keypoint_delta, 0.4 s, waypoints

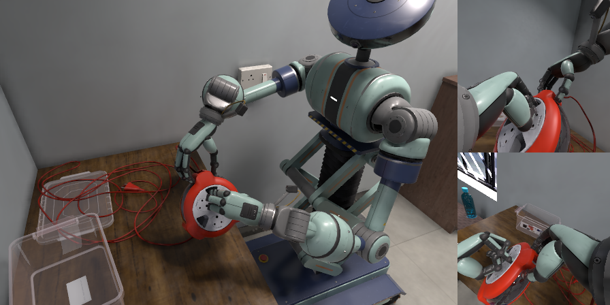R -68 490 615, 13 97 -19, -85 1 -52, 49, tips 18 13 124, 21 76 125, 3 78 125, -12 73 122. L -39 525 581, -70 29 65, 66 62 43, 0, tips 21 -44 80, 18 -44 123, 6 -43 74, -10 -40 66. Camera 708, 0 57 82, 100 -1 0

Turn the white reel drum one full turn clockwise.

R500499501488500490513499506t500541488i499478495m501487497r501490498 L527510508500501500500501500t500499500i500498500m500500500r500500500
